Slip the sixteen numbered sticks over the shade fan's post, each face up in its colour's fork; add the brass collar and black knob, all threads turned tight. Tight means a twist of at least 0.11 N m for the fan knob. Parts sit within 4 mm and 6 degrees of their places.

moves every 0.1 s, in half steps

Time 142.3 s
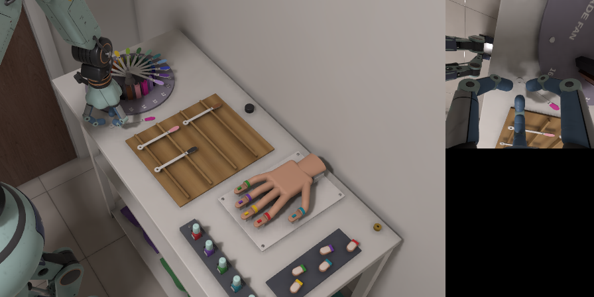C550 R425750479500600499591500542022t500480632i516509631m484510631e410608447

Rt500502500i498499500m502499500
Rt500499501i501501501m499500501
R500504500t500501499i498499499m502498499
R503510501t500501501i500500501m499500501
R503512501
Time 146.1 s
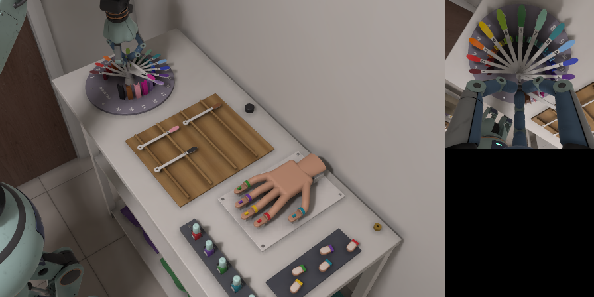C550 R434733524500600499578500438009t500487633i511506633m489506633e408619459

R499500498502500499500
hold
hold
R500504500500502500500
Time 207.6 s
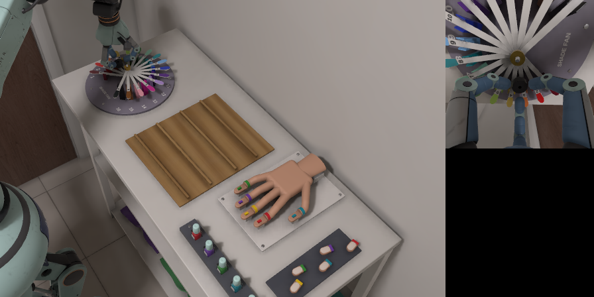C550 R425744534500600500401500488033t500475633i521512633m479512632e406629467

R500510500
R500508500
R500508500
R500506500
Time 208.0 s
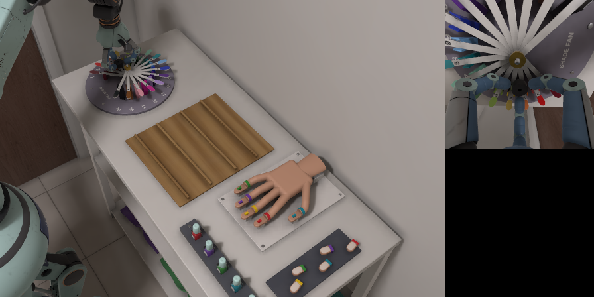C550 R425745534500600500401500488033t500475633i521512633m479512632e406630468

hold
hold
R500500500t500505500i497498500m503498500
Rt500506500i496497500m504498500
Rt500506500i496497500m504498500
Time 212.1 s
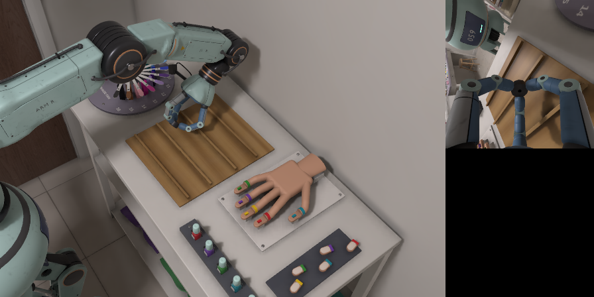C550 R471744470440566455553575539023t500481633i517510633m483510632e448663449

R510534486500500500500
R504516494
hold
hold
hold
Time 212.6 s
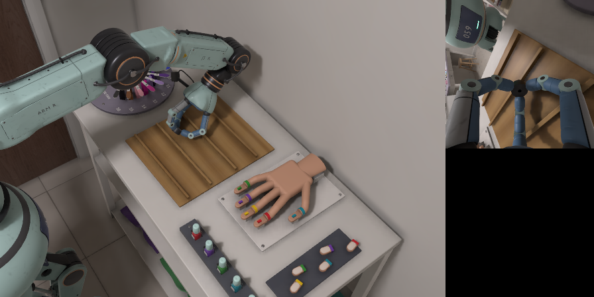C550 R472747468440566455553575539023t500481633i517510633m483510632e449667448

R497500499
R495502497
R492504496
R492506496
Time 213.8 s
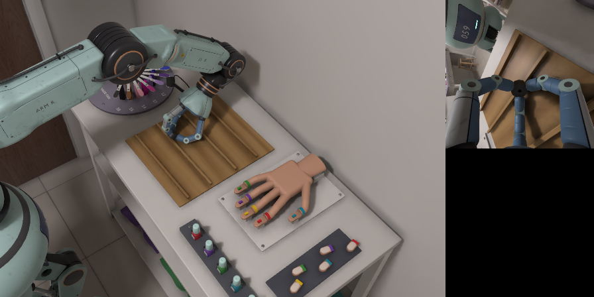C550 R469750466440566455553575540023t500481633i517510633m483510632e448663448

hold
hold
Rm502499499
R499498498t500501499i499499499m501499499
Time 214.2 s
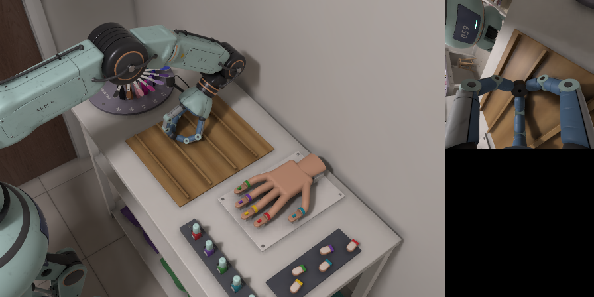C550 R469750466440566455553575540023t500481633i517510633m483510632e448663448

R500496500t500499500i501500500m499500500
R501496502t500497500i503501500m498501500
R503494503t500495500i504502500m496502500
R506492504501500497500i503502500m497502500
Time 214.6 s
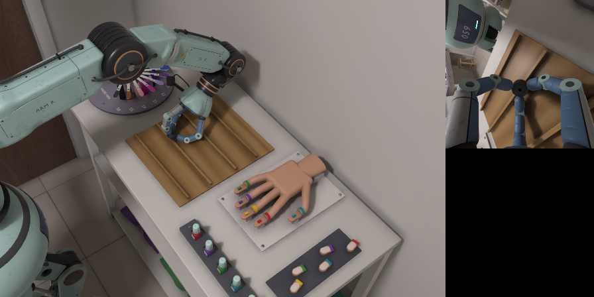C550 R469749466440566455553575540028t500478633i519511633m481511632e448663448

R508486506507500489500
R511480507513500481500
R508480506522500472500
R503484503528500464500
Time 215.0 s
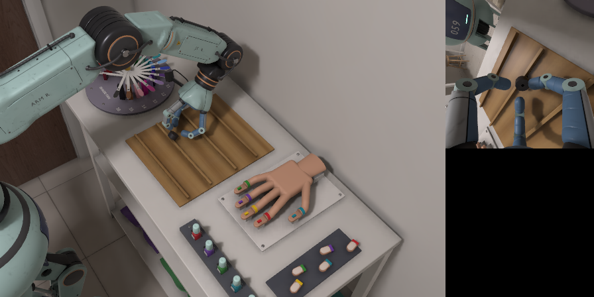C550 R471746468449577462562563546033t500475632i521512633m479512633e446649446

R497484499531500459500
R494484496530500457500
R494486494531500459500
R491490492531500460500
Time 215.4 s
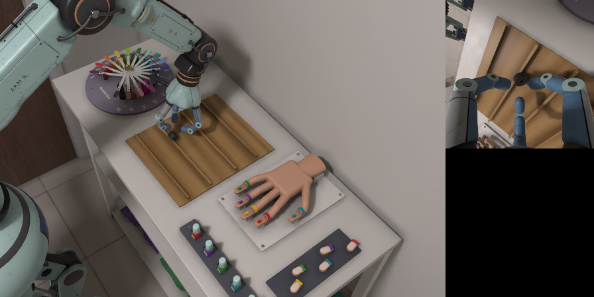C550 R471743468476595482577530557033t500475632i521512633m479512633e437623439

R489498491529500461500
R489502493526500464500
R492504496516500478500
hold
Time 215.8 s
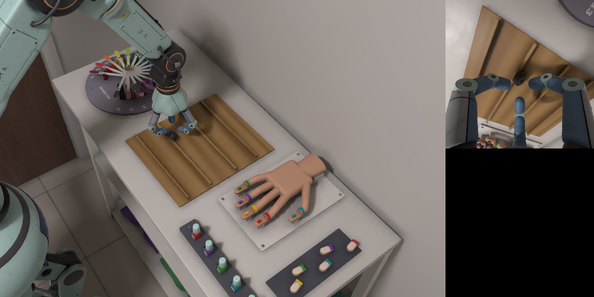C550 R470743467500600499580500560033t500475632i521512633m479512633e430611434

hold
hold
Rt500497500i503502499m497502500
R500504500
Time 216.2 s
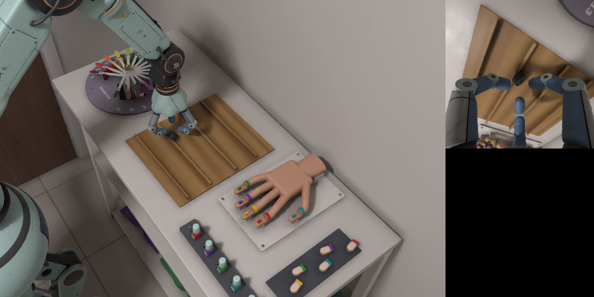C550 R470744467500600500580500560034t500475632i522512633m478513633e430611434

R503510501m498501500
R503512501
R500512500
R500510500
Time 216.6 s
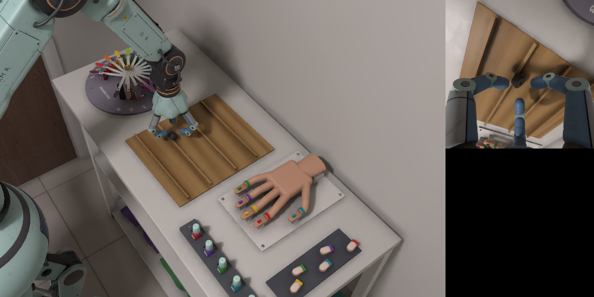C550 R470746467500600500580500560039t500473632i524514632m476514633e431612435

R500512500
R500512500
R500512500
R500510500
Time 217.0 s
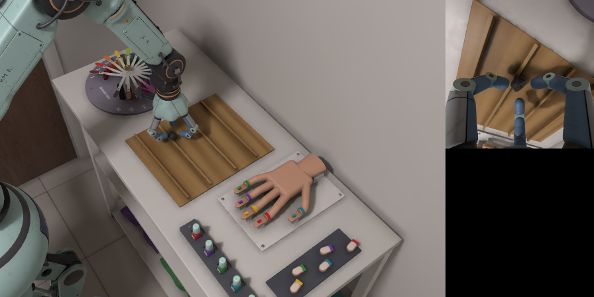C550 R470748467500600500580500560039t500473632i524514632m476514633e432614435

R500510500
R501512502
R501512502
R503510501
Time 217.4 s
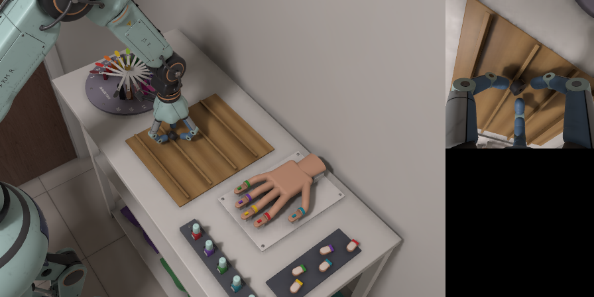C550 R470751467500600500580500560039t500473632i524514632m476514633e433615436

R503508501
R503504503
R503500503
R505498503
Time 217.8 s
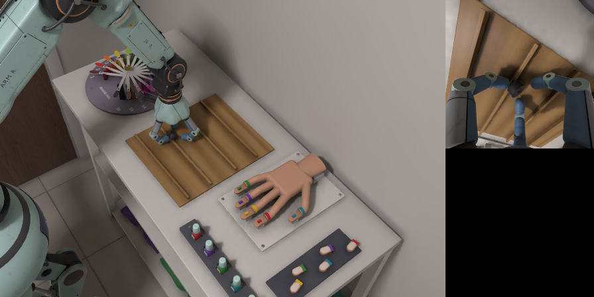C550 R471752468500600500580500560039t500473632i524514632m476514633e434616437

R506498504
R506496504
R506496504
R506496504
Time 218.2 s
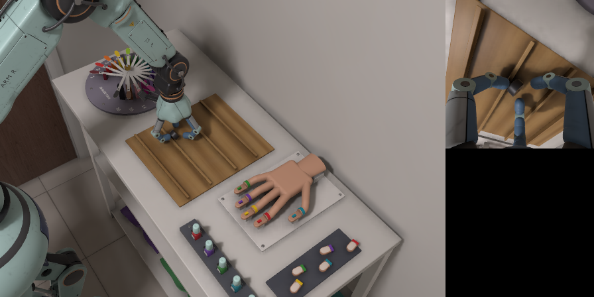C550 R472751468500600500580500560039t500473632i524514632m476514633e434617437

R506498504
R508498506
R508500506
R508502504
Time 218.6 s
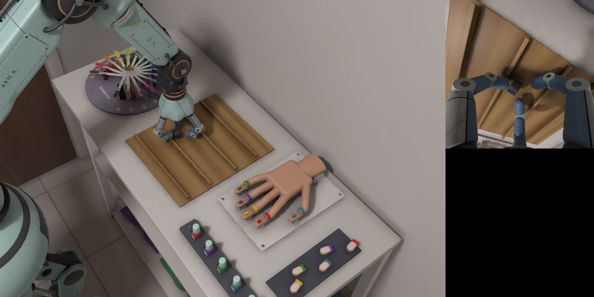C550 R473751470500600500580500560039t500473632i524514632m476514633e434617437

R508502504
R506498506
R506496504
R506496504
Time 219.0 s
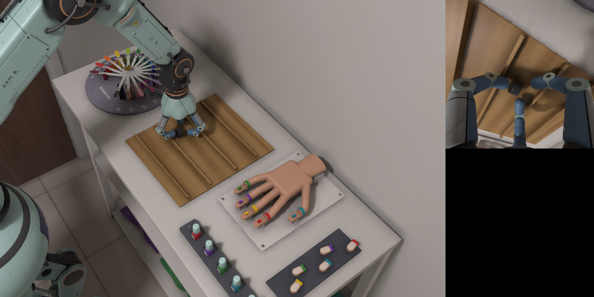C550 R475751471500600500580500560039t500473632i524514632m476514633e435618437

R506496504
R506494504
R508494504
R508494504
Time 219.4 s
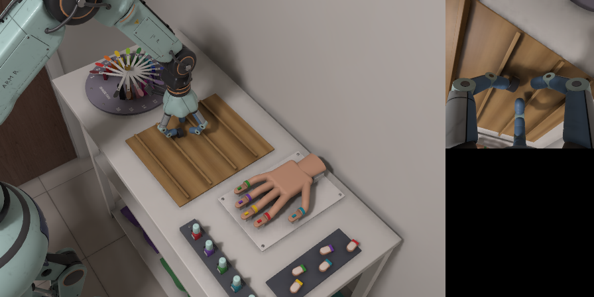C550 R476749472500600500580500560039t500473632i524514632m476514633e435618437

R506496504
R503494503
R503492501
R500490500
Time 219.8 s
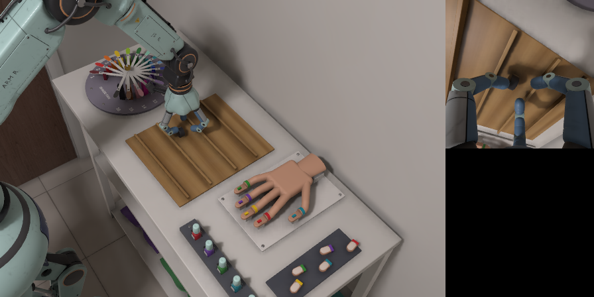C550 R477748472500600500580500560039t500473632i524514632m476514633e435618437

R497490499
R494492496
R494492496
R495494497
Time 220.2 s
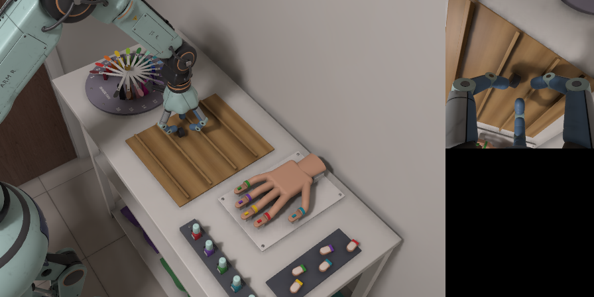C550 R476746472500600500580500560039t500473632i524514632m476514633e433616436

R497498499
hold
hold
R500502500
R501506497
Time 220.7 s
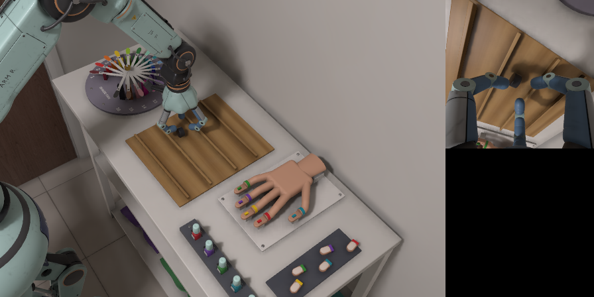C550 R476746471500600500580500560039t500473632i524514632m476514633e433616436

R501510496
R501512497
R500512500
R500510500
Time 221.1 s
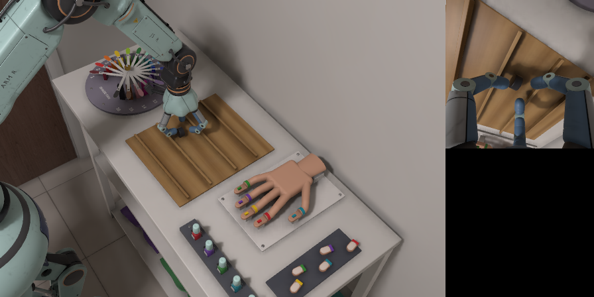C550 R476748471500600500580500560039t500473632i524514632m476514633e434617437

R500510500
R500512500
R500512500
R500512500
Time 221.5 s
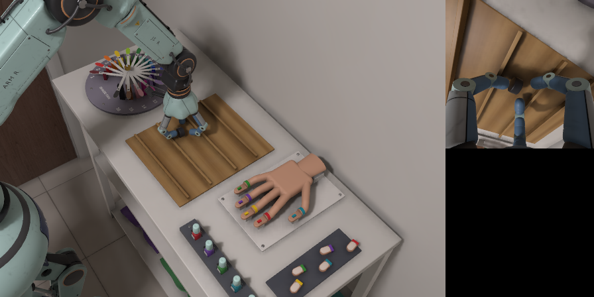C550 R476751471500600500580500560039t500473632i524514632m476514633e435619438

R500508500
R503504501
R503500503
R503496503
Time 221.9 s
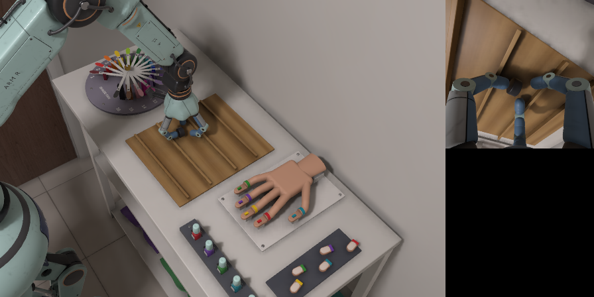C550 R477752471500600500580500560039t500473632i524514632m476514633e436620438

R503494503
R503494503
R503494503
R505494503
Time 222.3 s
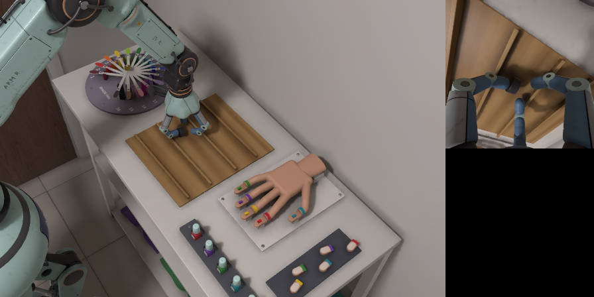C550 R477751472500600500580500560039t500473632i524514632m476514633e435619438

R505494503
R505494503
R506494504
R506496504
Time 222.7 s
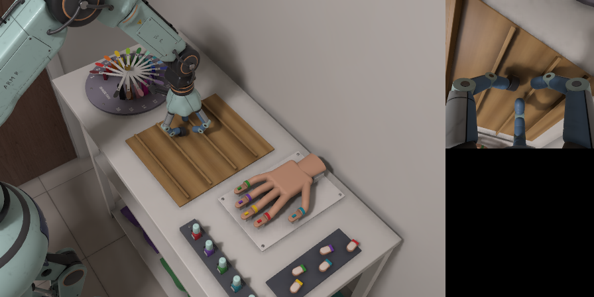C550 R478749473500600500580500560039t500473632i524514632m476514633e435619438

R506496504
R506496504
R506498504
R506498504
